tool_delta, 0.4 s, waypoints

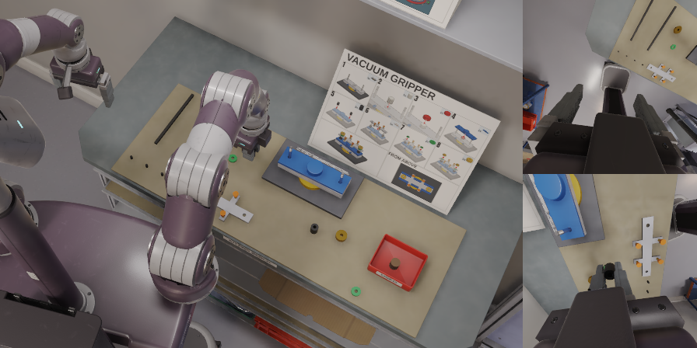R 19 1483 849, 0 100 0, -48 0 -88, 19. L -349 1257 858, 1 100 0, 97 -1 -25, 94. Base. Camera 1627, 3 88 47, 100 -3 0

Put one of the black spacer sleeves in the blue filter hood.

R562435494499500500496 L501501500500500500500
